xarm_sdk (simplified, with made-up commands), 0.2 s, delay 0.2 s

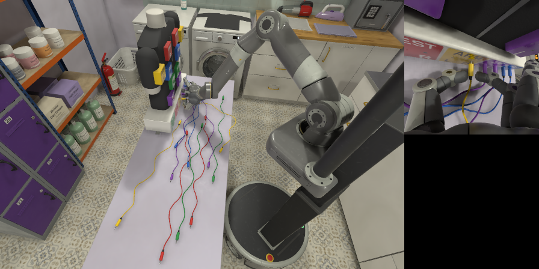R 761 175 50, 74 12 -66, 58 -60 55, 14, tips 0 -20 158, 30 117 164, 0 17 161, -30 113 166. Base. Camera -100 689 887, 51 -39 -76, -58 -82 3
arm.set_servo_cartesian([760.9, 174.6, 49.9, 140.4, -31.2, 67.5])
arm.set_gripper_position(76)
arm.move_thumb(0.0, -19.5, 157.9)
arm.move_index(30.3, 116.5, 164.1)
arm.move_middle(0.0, 17.5, 160.6)
arm.move_ring(-30.3, 113.1, 165.9)
base.move(0.0, 0.0, 0.0)

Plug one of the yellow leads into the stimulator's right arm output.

arm.set_servo_cartesian([760.7, 168.8, 44.2, 140.3, -31.2, 68.8])
arm.set_gripper_position(75)
arm.move_thumb(0.0, -19.6, 157.8)
arm.move_index(30.3, 123.1, 158.8)
arm.move_middle(0.0, 17.1, 160.0)
arm.move_ring(-30.3, 124.0, 157.0)
base.move(-0.1, 0.0, 0.0)
